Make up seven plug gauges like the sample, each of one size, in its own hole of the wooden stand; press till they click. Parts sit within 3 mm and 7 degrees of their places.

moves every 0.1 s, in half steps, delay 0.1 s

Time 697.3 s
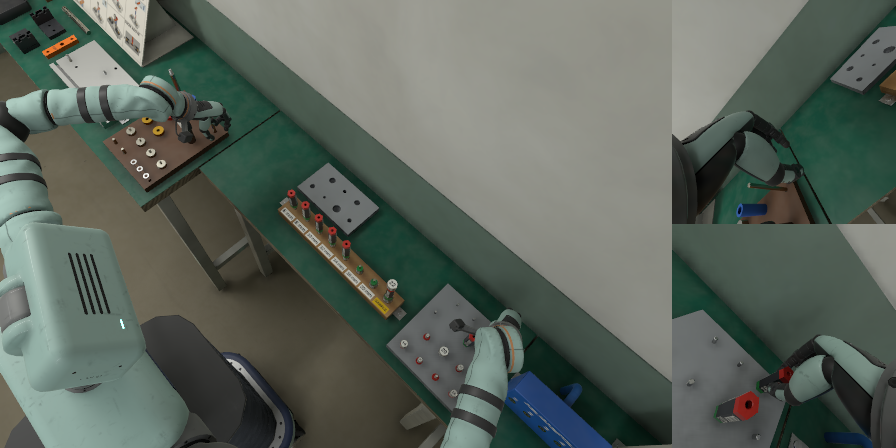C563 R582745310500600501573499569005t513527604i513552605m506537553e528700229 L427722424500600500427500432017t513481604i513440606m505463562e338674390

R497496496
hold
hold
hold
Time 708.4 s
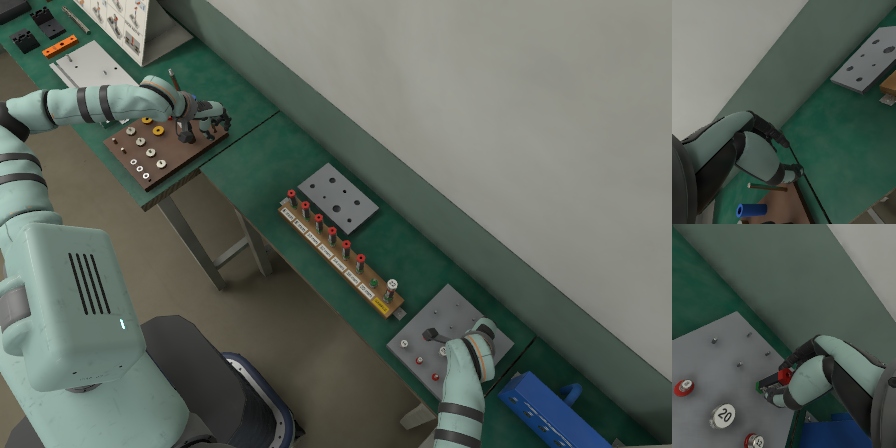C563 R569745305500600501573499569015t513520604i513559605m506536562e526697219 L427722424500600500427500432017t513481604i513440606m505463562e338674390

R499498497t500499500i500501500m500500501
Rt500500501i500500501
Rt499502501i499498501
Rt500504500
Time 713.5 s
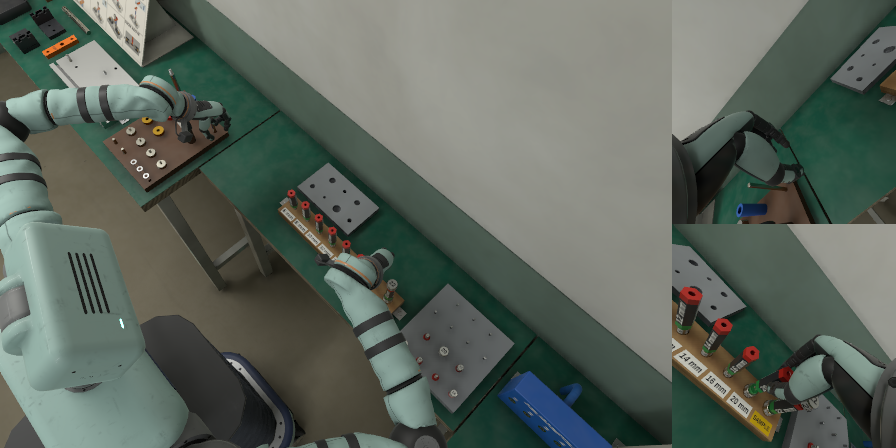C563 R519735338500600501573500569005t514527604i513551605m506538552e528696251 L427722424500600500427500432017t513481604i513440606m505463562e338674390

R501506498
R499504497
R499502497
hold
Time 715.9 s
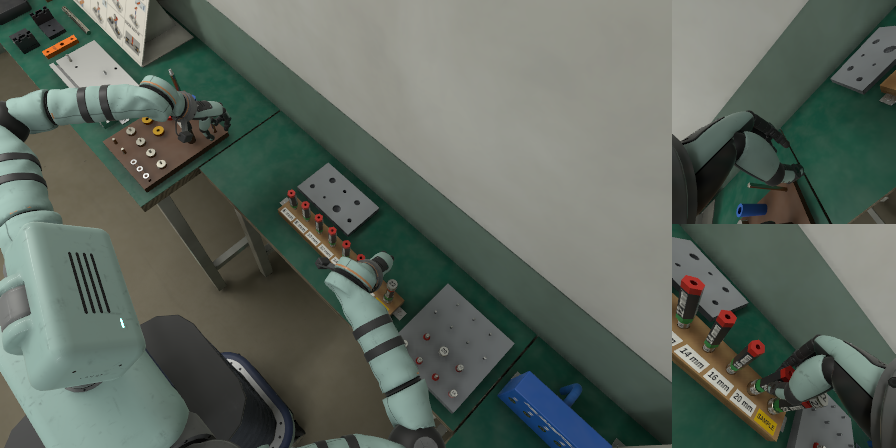C563 R520738338500600501573499569004t513527604i514550605m506538552e528698250 L427722424500600500427500432017t513481604i513440606m505463562e338674390

Rt501506498i501494498
Rt500499500i498500500
Rt501498500i498501500
Rt500499500i499502500
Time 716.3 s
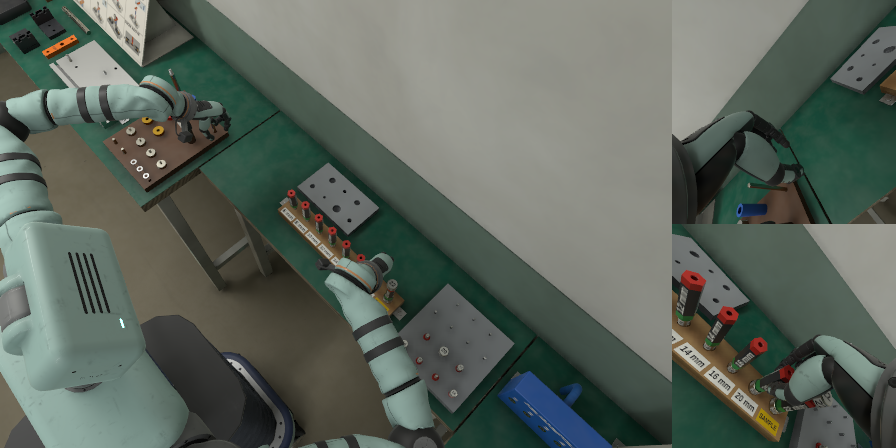C563 R520739338500600501573499569007t513525605i514552605m506538552e528699250 L427722424500600500427500432017t513481604i513440606m505463562e338674390

Rt500498500
Rt500494500i499505500m500500502
Rt500493500i499508500m500499505
Ri499507500
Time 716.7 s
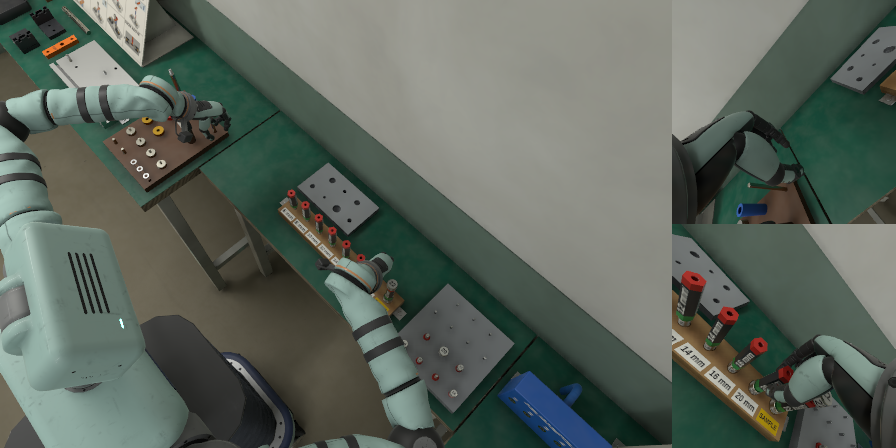C563 R520739338500600501573499569013t513521605i514556606m506538553e528699250 L427722424500600500427500432017t513481604i513440606m505463562e338674390

Rm499500505
Rm499500505
Rm500500504
Rm500500503
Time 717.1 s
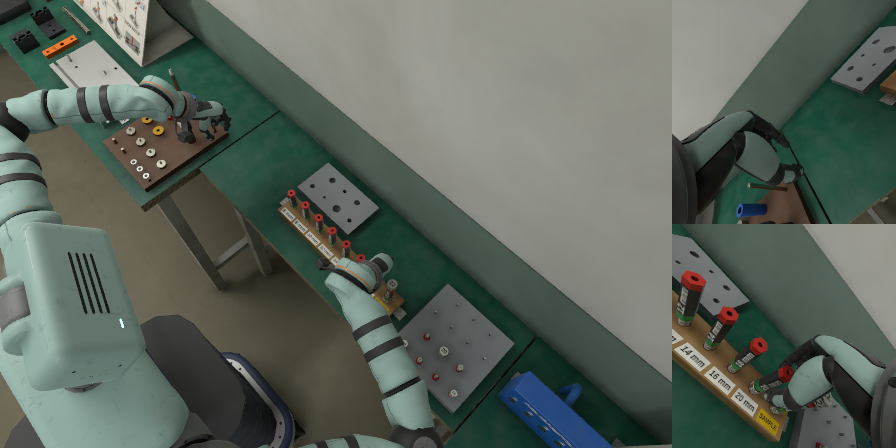C563 R520739338500600501573500569019t513517604i513561606m505537559e528699250 L427722424500600500427500432017t513481604i513440606m505463562e338674390

hold
Rm500500502
Rm500500502
hold
R498496499t500503500i500497500
R499474497t500505500i500495500
R501448494t500501500i500499500
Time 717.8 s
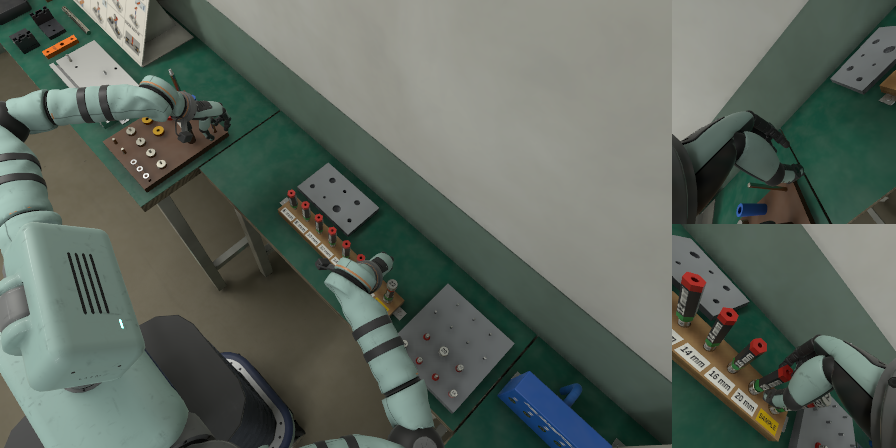C563 R519738338500600501573500569017t513519604i513560606m505536562e528698251 L427722424500600500427500432017t513481604i513440606m505463562e338674390

R512432479t500507499i500493499m500500499
R523430458t499501500i499498500m500500499
R537452433t500506499i500493499
R548484417t500499500i500501500
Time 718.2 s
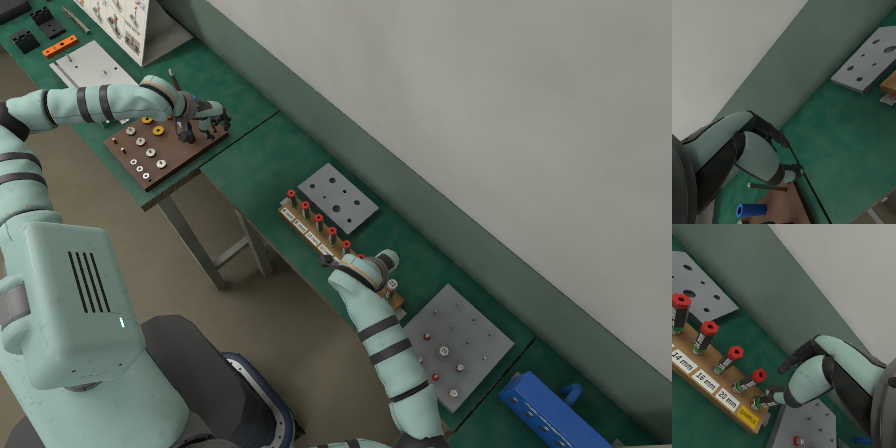C563 R522726334500600501573499569010t513523604i513555605m505536562e529691246 L427722424500600500427500432017t513481604i513440606m505463562e338674390

R554510411m500500501
R554526411
R553536413
R549538415
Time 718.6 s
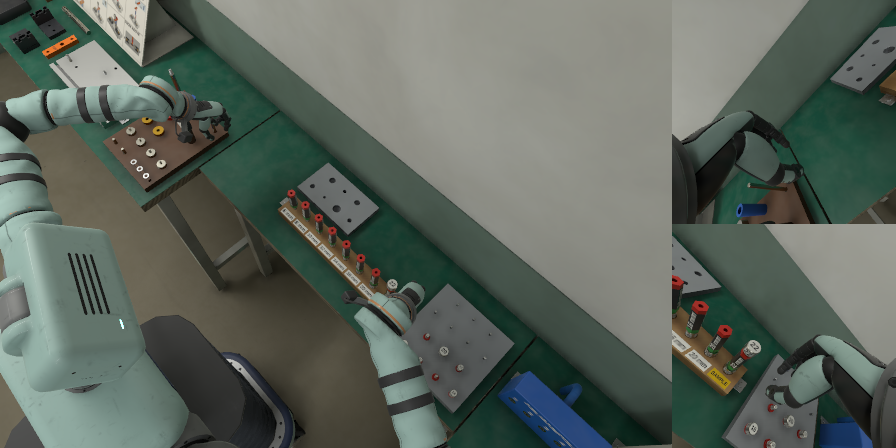C563 R533727315500600501573499569011t513523604i513556605m505536563e529688224 L427722424500600500427500432017t513481604i513440606m505463562e338674390

R549538415
R548538417
R544538424
R538536436
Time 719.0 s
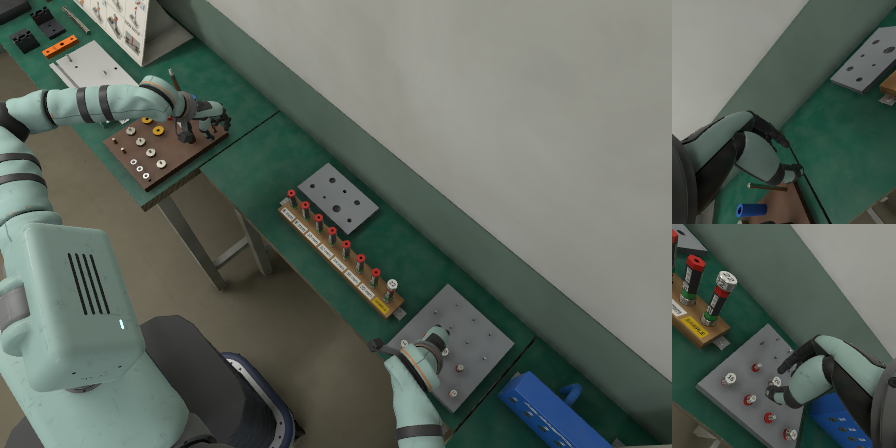C563 R544736296500600501573499569011t513522604i513556605m505536563e523684205 L427722424500600500427500432017t513481604i513440606m505463562e338674390

R522538460
R509536484
R502522496
R498508499
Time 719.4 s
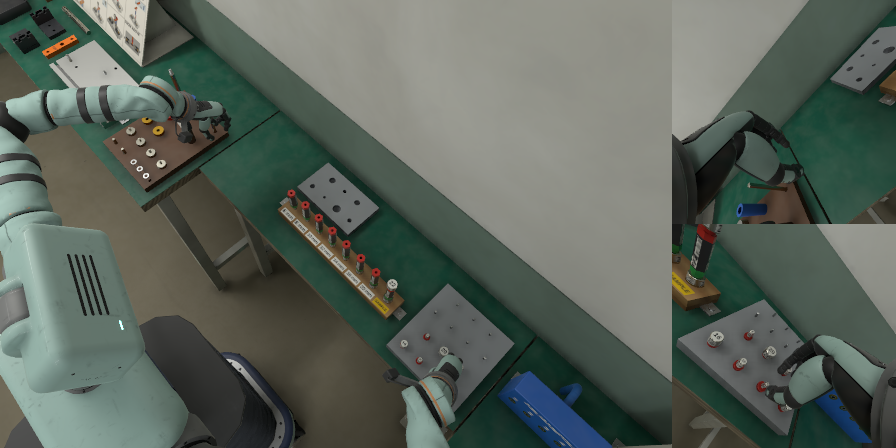C563 R550746287500600501573500569011t513522604i513556605m505536563e519683199 L427722424500600500427500432017t513481604i513440606m505463562e338675390

hold
hold
hold
hold
hold
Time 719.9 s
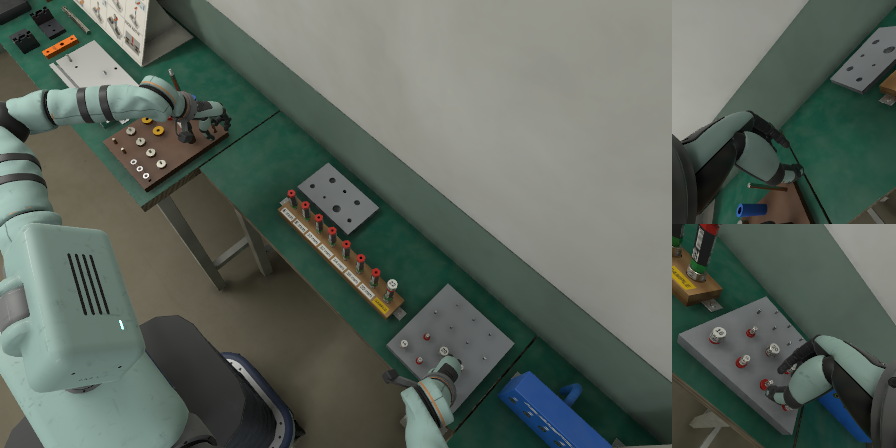C563 R550747287500600501573500569011t513522604i513556605m505536563e519684199 L427722424500600500427500432017t513481604i513440606m505463562e338674390

hold
hold
R497496501
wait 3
R499514497
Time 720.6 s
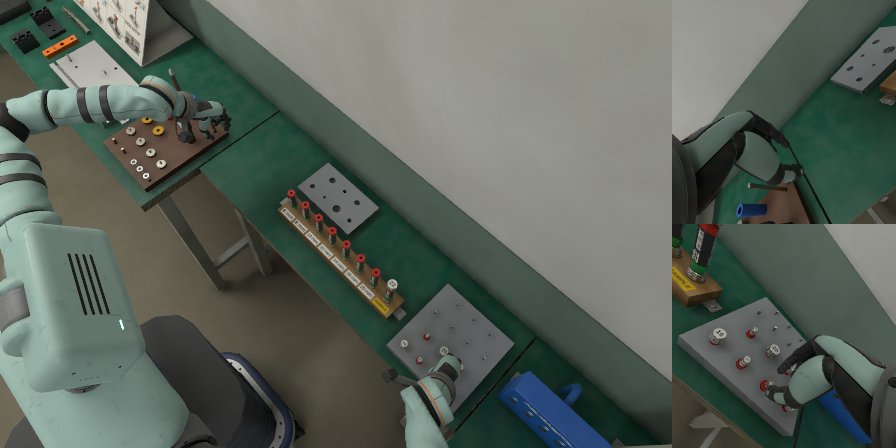C563 R550747287500600501573499569011t513522604i513556605m505536563e520684200 L427722424500600500427500432017t513481604i513440606m505463562e338674390

R499530497t500502500i500498500
R498522499t500503500i500497500m500500499
R498508499t501510498i501490497m500500498
Rt500501500i500498500m500500499
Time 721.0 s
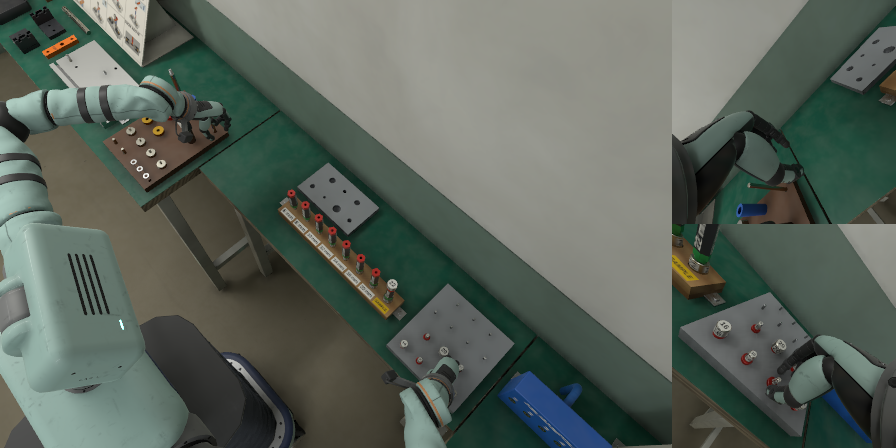C563 R550751287500600501573500569009t513524604i513555605m505536563e520687200 L427722424500600500427500432017t513481604i513440606m505463562e338674390

Rt500508498i501492498m500500499
Rt499496501i499505501m500500501
hold
hold
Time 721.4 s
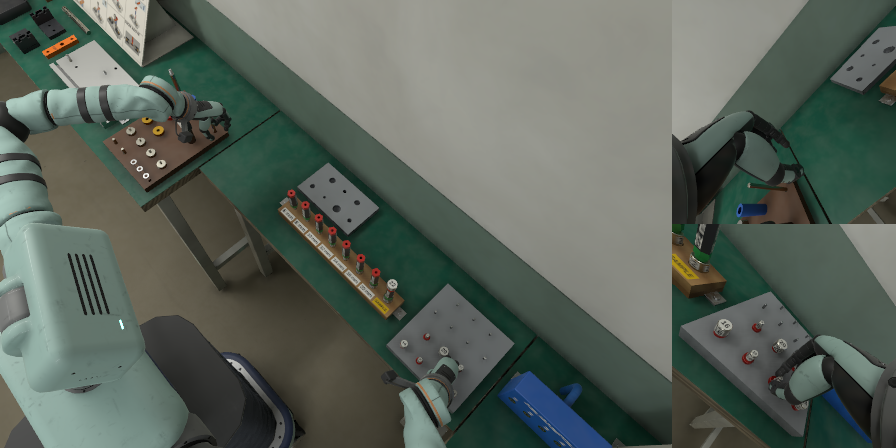C563 R550751287500600501573499569000t513529603i514548604m505536561e520687200 L427722424500600500427500432017t513481604i513440606m505463562e338674390

R499496497
R500496496t500502501i500499501
Rt500505500i500497500
Ri500496500
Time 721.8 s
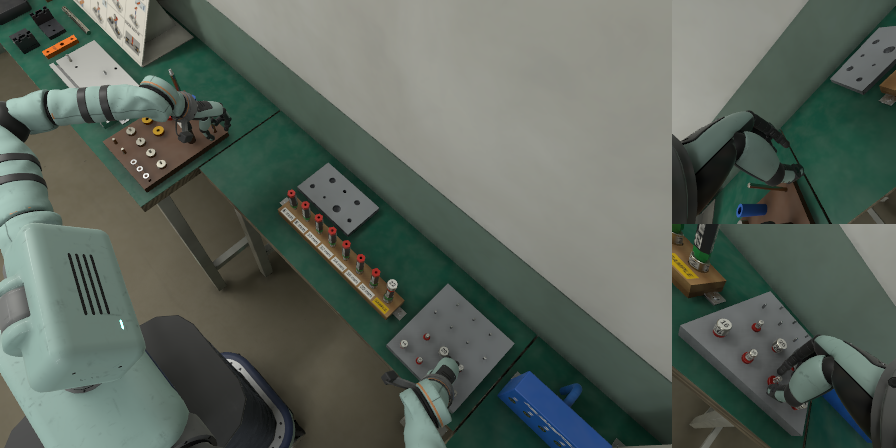C563 R550751287500600501573499569008t512525604i513554605m505537562e520687200 L427722424500600500427500432017t513481604i513440606m505463562e338674390

Rt500506500i500495500
Ri500496500
Rt500504500i501495500
Rt500500499i501495500
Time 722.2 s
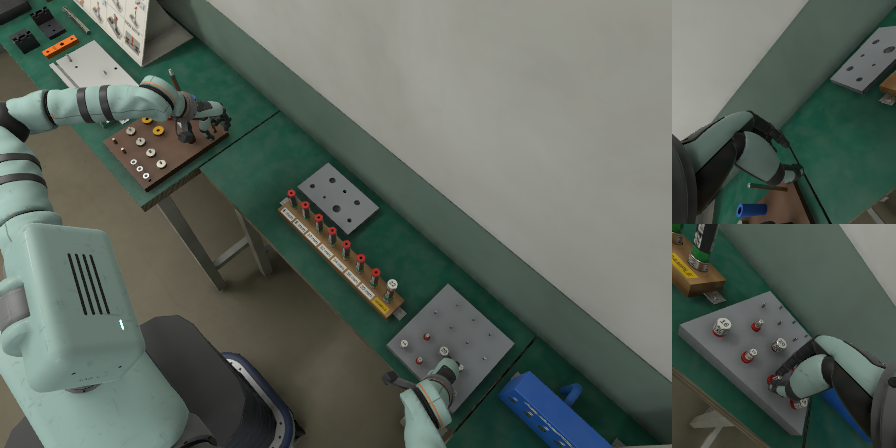C563 R550751287500600501573500569000t513531605i513549606m505537562e520687200 L427722424500600500427500432017t513481604i513440606m505463562e338674390

R498498499i501495500
Rt500505498i500496498
Rt501510497i501494497m500500497
hold
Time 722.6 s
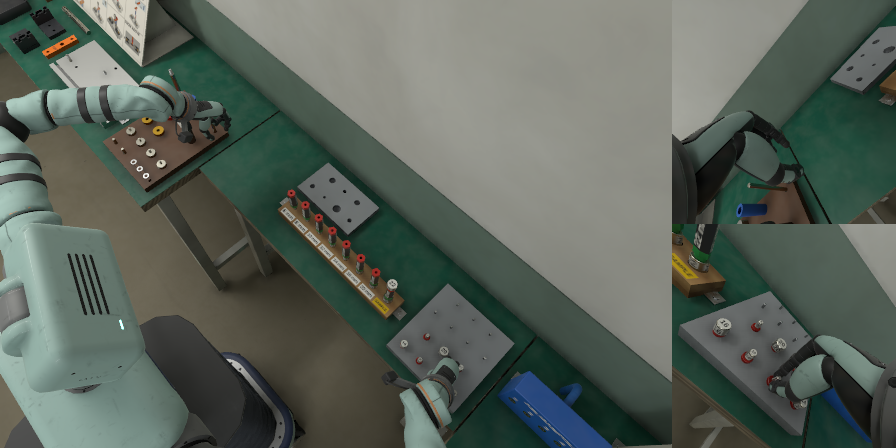C563 R550751287500600501573499569000t512531604i514546606m505537562e520687200 L427722424500600500427500432017t513481604i513440606m505463562e338674390

Rt501509498
Rt501507499m500500497
hold
Rt501507498m500500497
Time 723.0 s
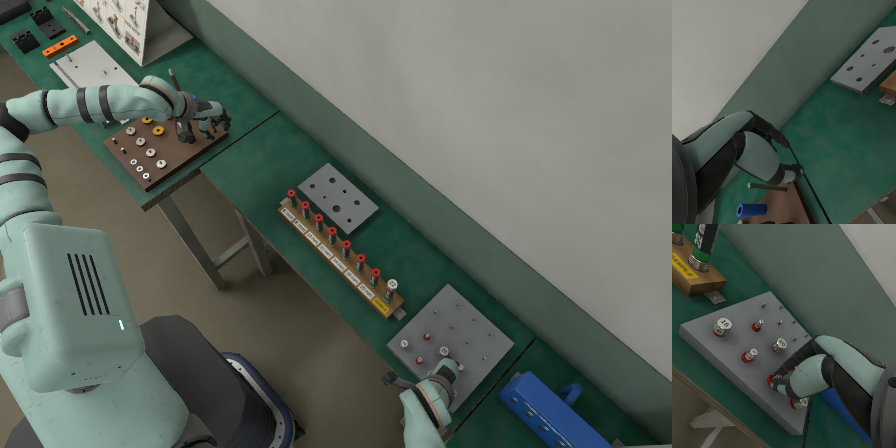C563 R550751287500600501573499569000t512532604i514546605m505537559e520687200 L427722424500600500427500432017t513481604i513440606m505463562e338674390

R498494499
R498480499
R498462499m500501498
R497444501
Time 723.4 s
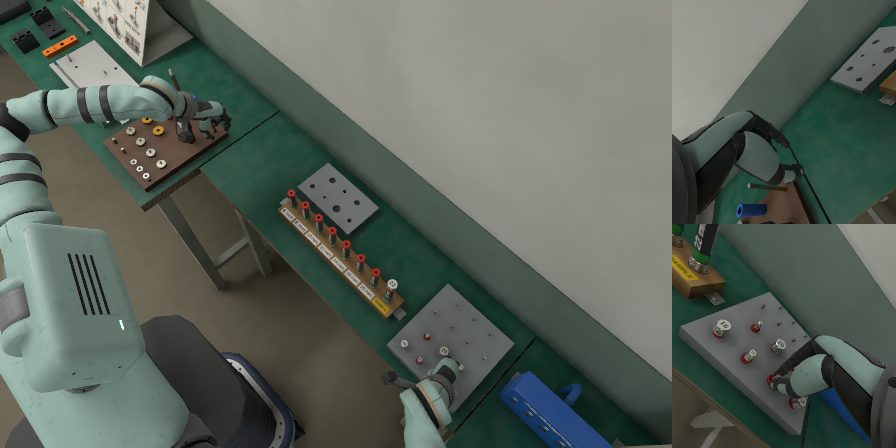C563 R550750287500600501573499569000t512533605i514547605m505537556e520686200 L427722424500600500427500432017t513481604i513440606m505463562e338675390

R491434509
R470436534
R451442560
R441448575
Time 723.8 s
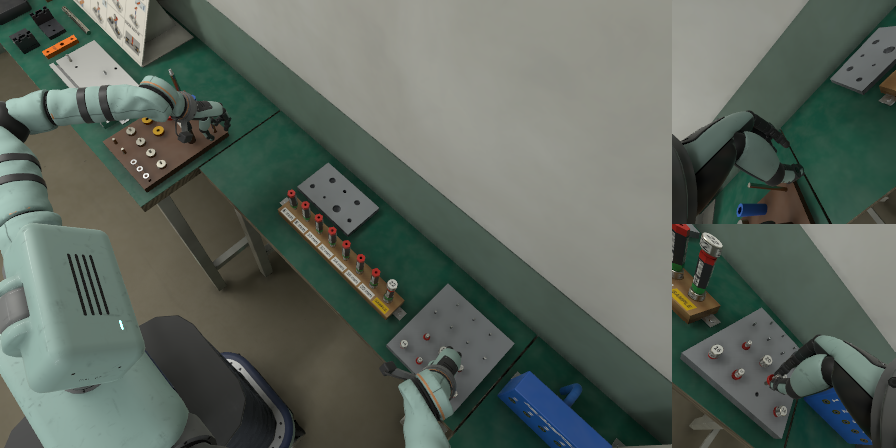C563 R546736293500600501573499569000t512533604i514547605m505538554e522682204 L427722424500600500427500432017t513481604i513440606m505463562e338674390

R436452579
R436454579
R434454578
R434456578
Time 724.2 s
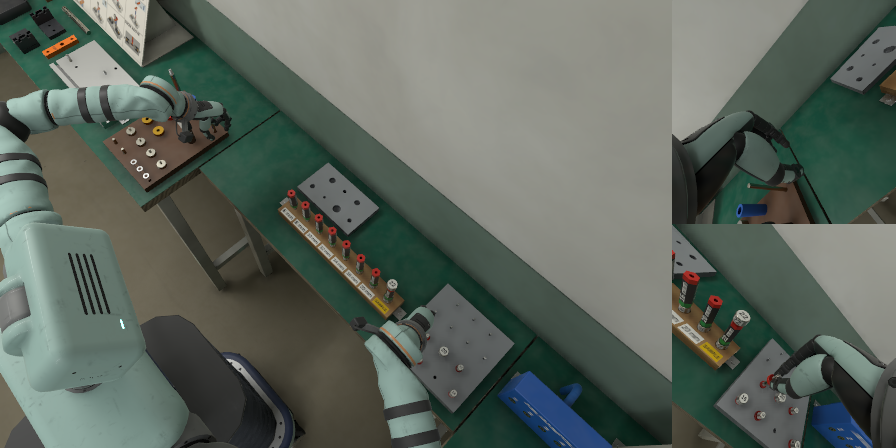C563 R532725310500600501573500568000t512533604i514547605m505538554e528686223 L427722424500600500427500432017t513481604i513440606m505463562e338674390

R436462579
R434472582
R431484583
R430490585
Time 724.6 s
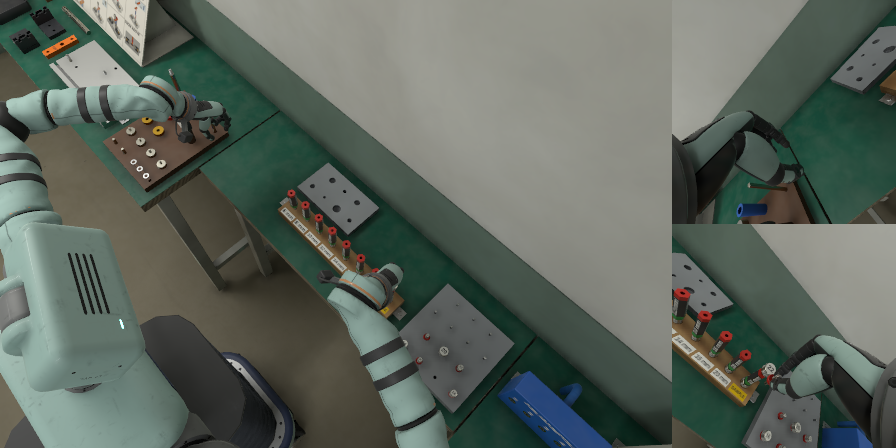C563 R519719327500600501573500569000t512533604i514547605m505538554e530686241 L427722424500600500427500432017t513481604i513440606m505463562e338674390

R431490583
R431490583
R431492583
R432492581
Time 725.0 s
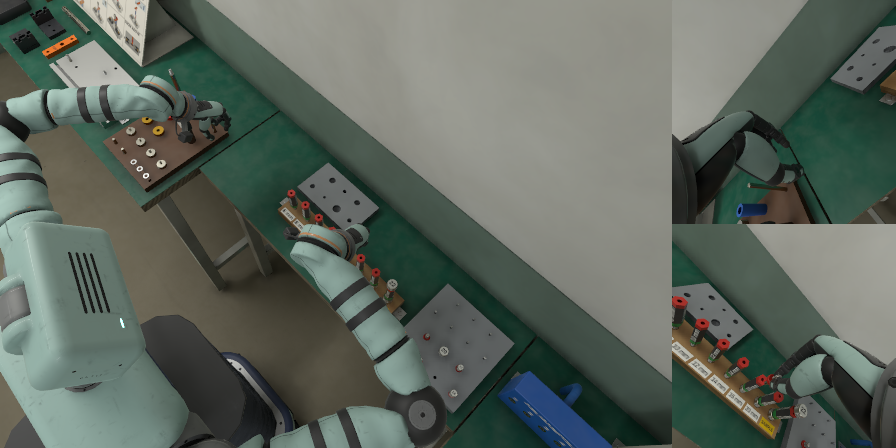C563 R504717346500600500573500569000t512533604i514547605m505538554e525684266 L427722424500600500427500432017t513481604i513440606m505463562e338674390

R434492582t502506498e444500593
R433492584e437504589
R431492583
R433492584
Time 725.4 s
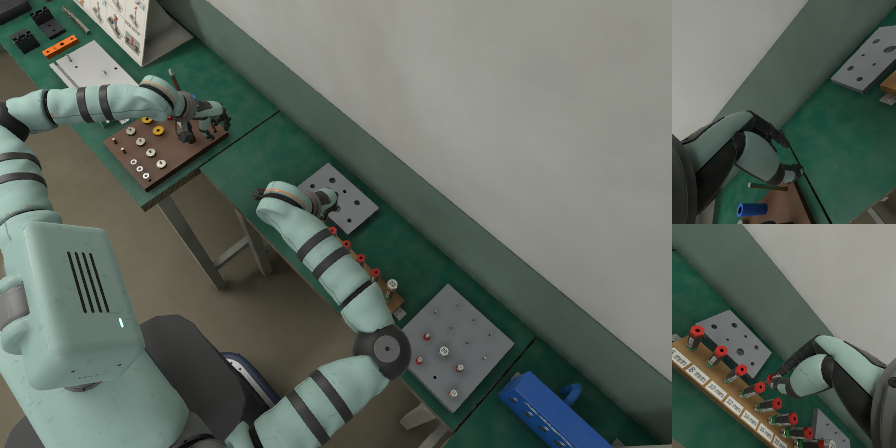C563 R489716366500600500573500568000t513533604i514547605m505538554e513682287 L427722424500600500427500432017t513481604i513440606m505463562e338674390

R435494581
R443510569
R457528554
R477538529
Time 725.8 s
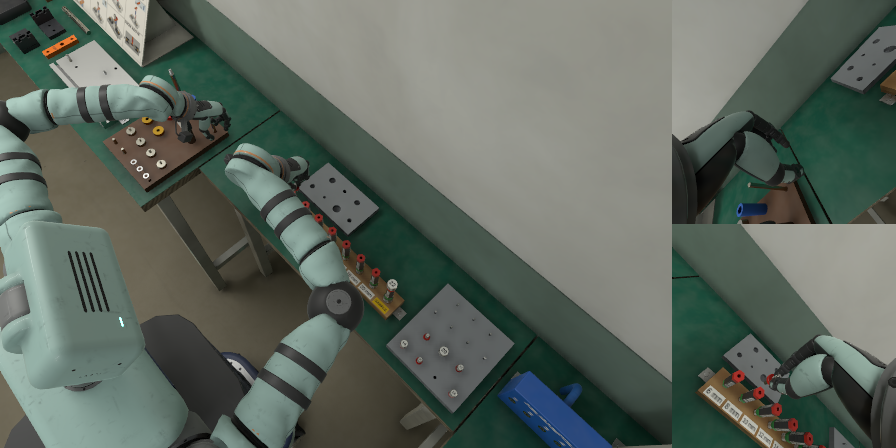C563 R474717384500600499573500568000t513533604i514547605m505538554e495681303 L427722424500600500427500432017t513481604i513440606m505463562e338674390

R496540507
R504526497
R502510496
hold
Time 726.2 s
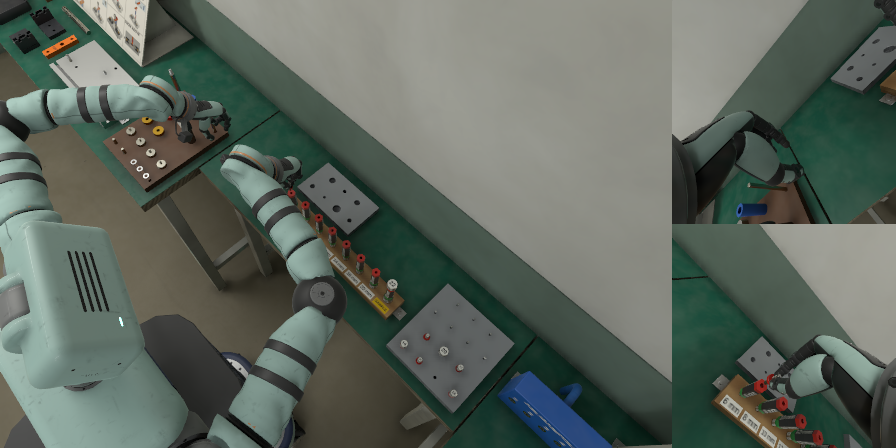C563 R471725388500600500573500569000t513533604i514547605m505538554e491685306 L427722424500600500427500432017t513481604i513440606m505463562e338674390

hold
hold
hold
hold
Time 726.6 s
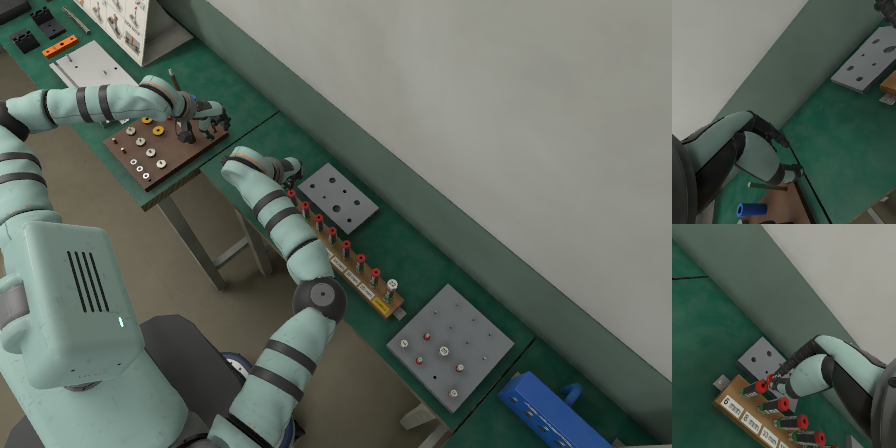C563 R471725389500600501573499569000t513533604i514547605m505538554e491686306 L427722424500600500427500432017t513481604i513440606m505463562e338674390

hold
R500496496
R501496494
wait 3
R497500494
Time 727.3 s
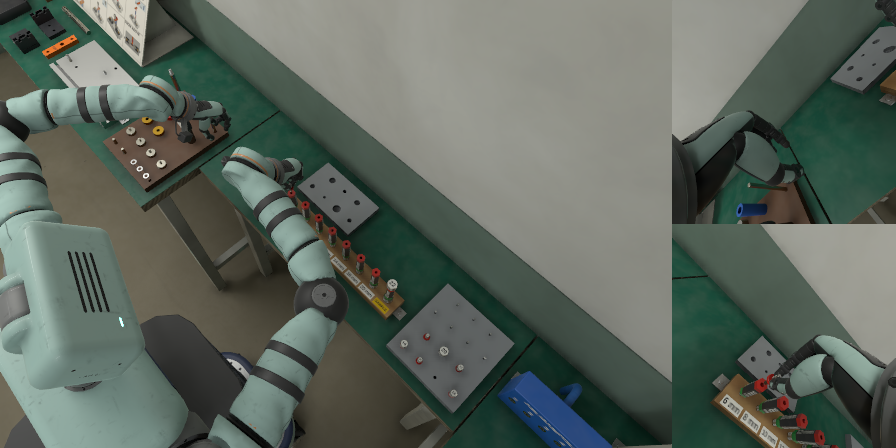C563 R472725388500600501573499569000t513533604i514547605m505538554e491686305 L427722424500600500427500432017t513481604i513440606m505463562e338674390

R495504493
R497506494
R497506496
R499506497
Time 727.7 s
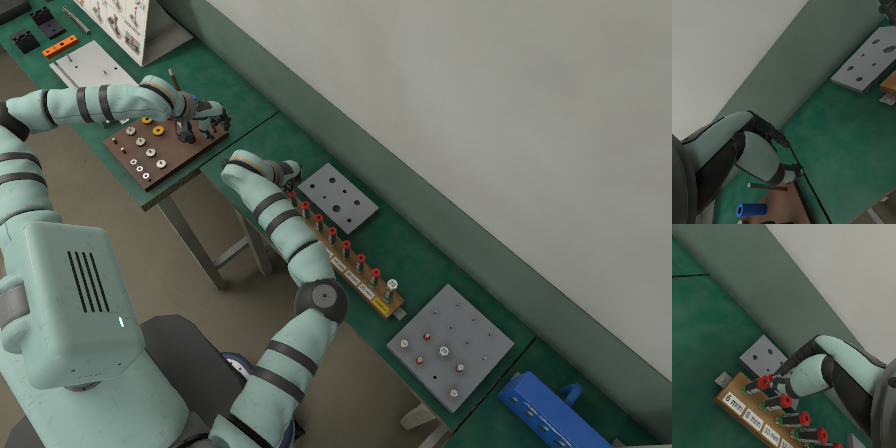C563 R471727388500600501573499569000t513533604i514547605m505538554e491687305 L427722424500600500427500432017t513481604i513440606m505463562e338674390

R502506496
hold
hold
hold
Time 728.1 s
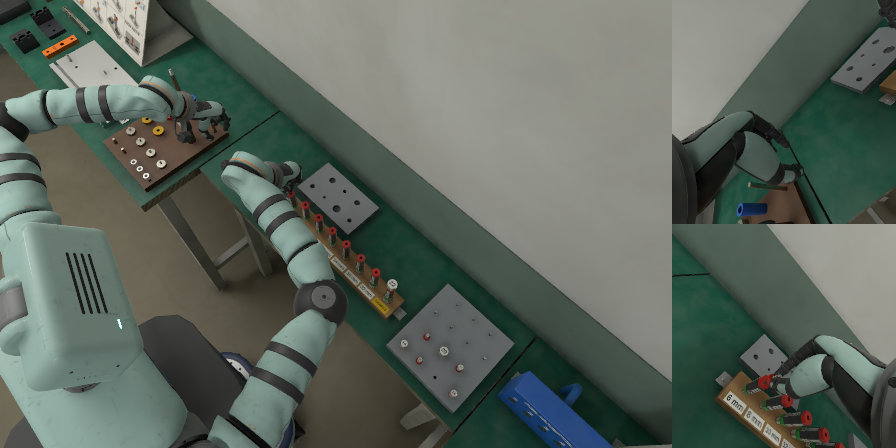C563 R471727387500600501573499569000t513533604i514547605m505538554e491687305 L427722424500600500427500432017t513481604i513440606m505463562e338674390

R499496497
R499488497
R499486497
R500486496
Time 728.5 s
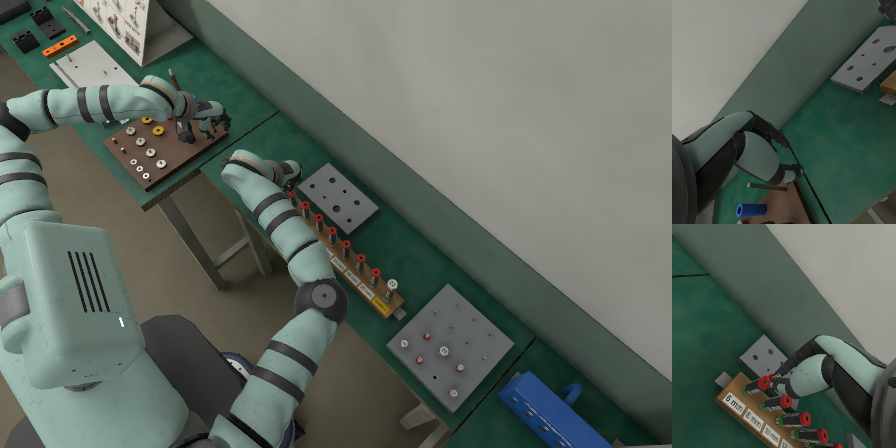C563 R471726388500600501573500569000t513533604i514547605m505538554e491687305 L427722424500600500427500432017t513481604i513440606m505463562e338675390

hold
hold
hold
hold
R501500498
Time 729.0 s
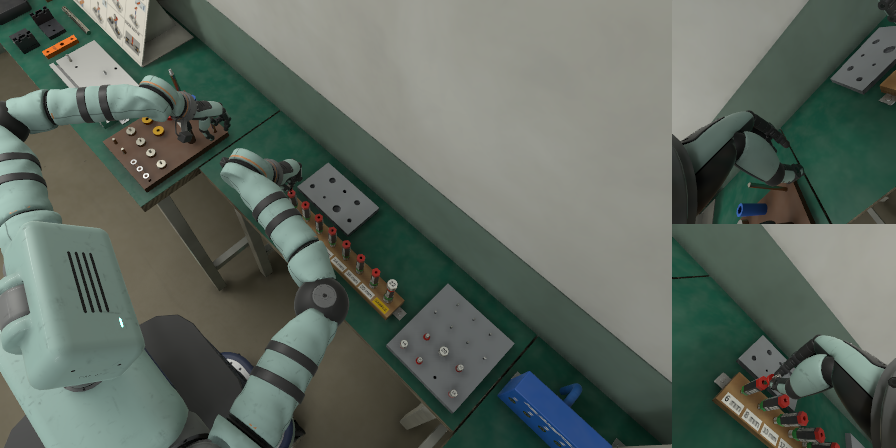C563 R471725388500600501573499569000t513533604i514547605m505538554e491686305 L427722424500600500427500432017t513481604i513440606m505463562e338674390

R501504498
R502506496
R500506496
R499506497
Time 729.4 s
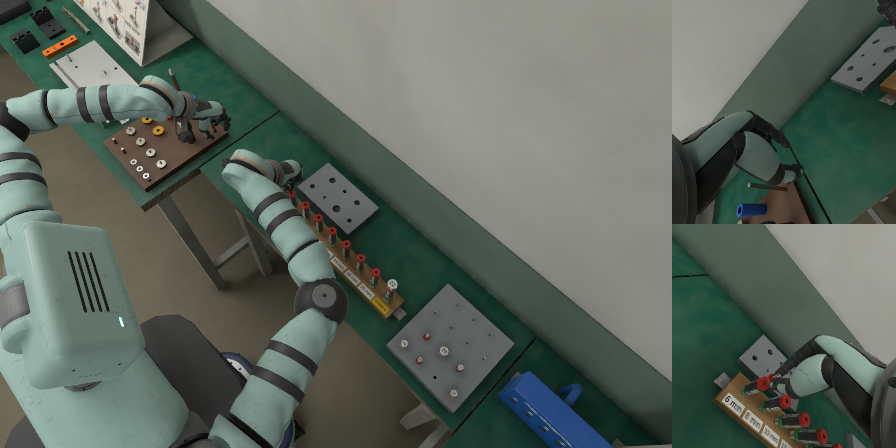C563 R471727388500600501573500569000t513533604i514547605m505538554e491687305 L427722424500600500427500432017t513481604i513440606m505463562e338674390

R499506497
hold
hold
hold
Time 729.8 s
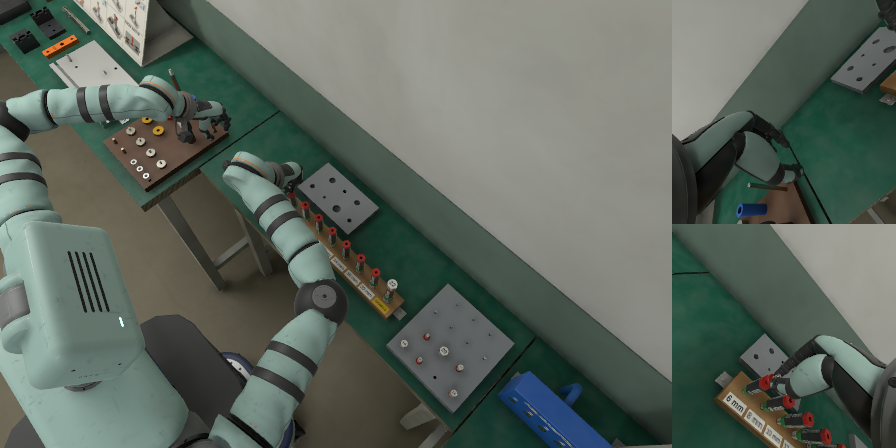C563 R471728388500600501573499569000t513533604i514547605m505538554e491688305 L427722424500600500427500432017t513481604i513440606m505463562e338674390

R502504496
R502510496
R502512496
R503510499
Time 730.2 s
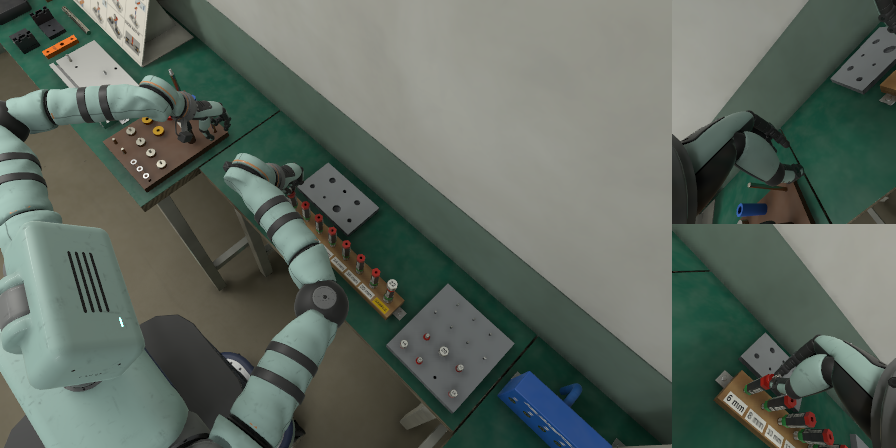C563 R472730388500600501573499569000t513533604i514547605m505538554e491689305 L427722424500600500427500432017t513481604i513440606m505463562e338674390

R501512498
R500514496
R502516496
hold
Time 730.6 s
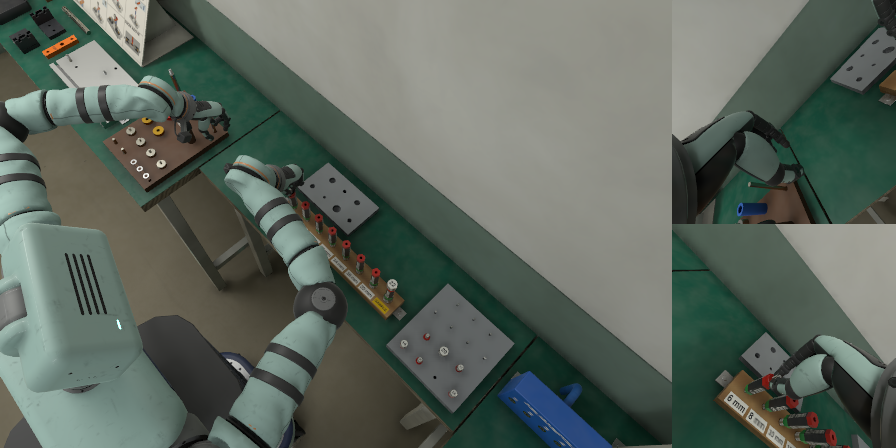C563 R472731388500600501573499569000t513532605i514546605m505538554e491689305 L427722424500600500427500432017t513481604i513440606m505463562e338675390

R501508498
R499502497
R499492497
R499484497
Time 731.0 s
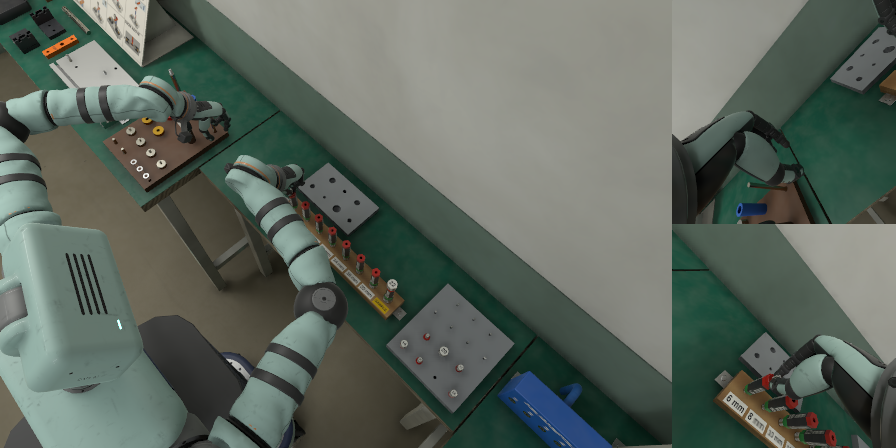C563 R472731388500600501573499569000t513532605i514546605m505538554e491689305 L427722424500600500427500432017t513481604i513440606m505463562e338675390

R499484497
R498488495
hold
hold
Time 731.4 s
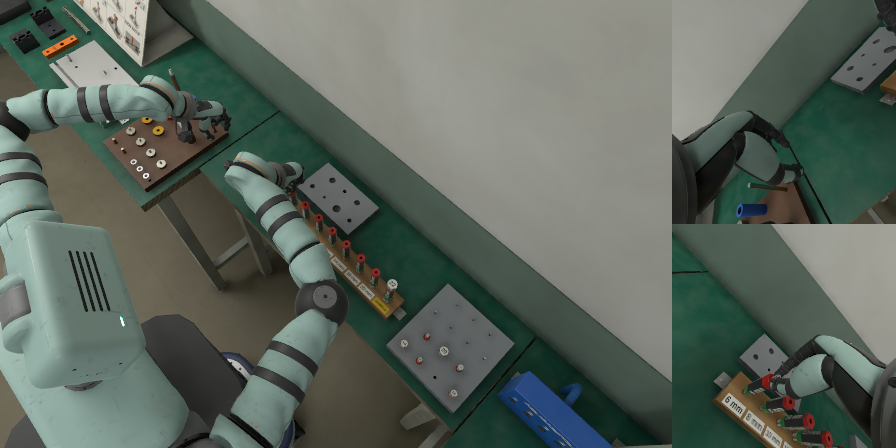C563 R472729388500600501573499569000t513532605i514546605m505538554e491688305 L427722424500600500427500432017t513481604i513440606m505463562e338674390

hold
R501502498
R502506496t500505498i501495498
R500504496t500502500i500498500
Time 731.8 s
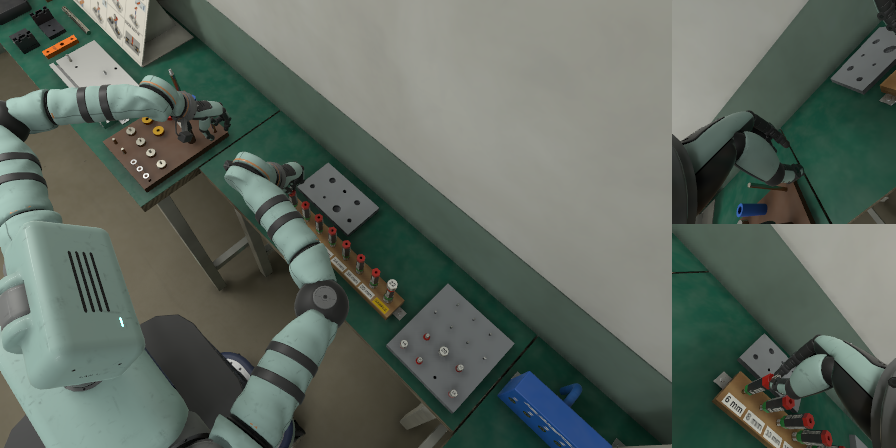C563 R472729388500600501573499569000t513532605i514546605m505538554e491689305 L427722424500600500427500432017t513481604i513440606m505463562e338674390

Rt500499500i500501500
Rt500499500i500501500
Rt501498500i500502500
Rt501498500i500503500
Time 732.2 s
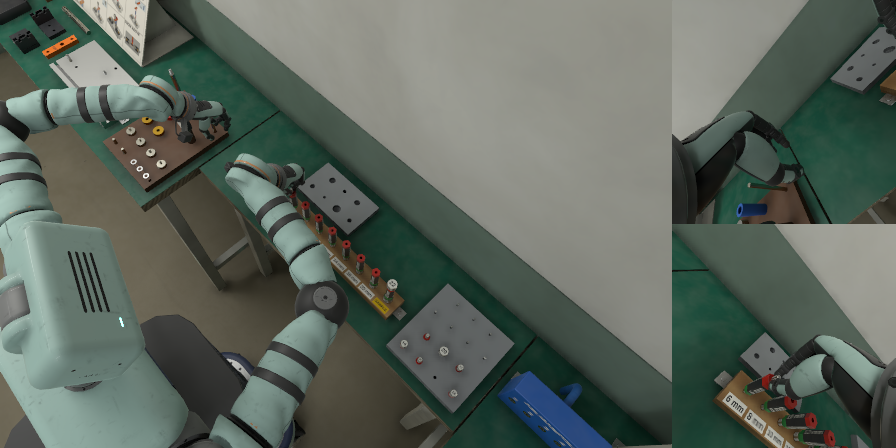C563 R472730388500600501573499569000t513531605i514548606m505538554e491689305 L427722424500600500427500432017t513481604i513440606m505463562e338674390

Rt500494500i499506500m500500501
Rt499493500i499507500m500498503
Rm500500503
Rm500500502
